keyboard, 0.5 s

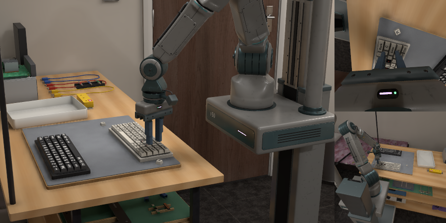R -41 577 1512, -1 100 0, -73 -1 -69, 27. Base. Camera 646, 0 31 95, 100 0 0

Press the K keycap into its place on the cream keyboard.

> d11 f15 s55 q21
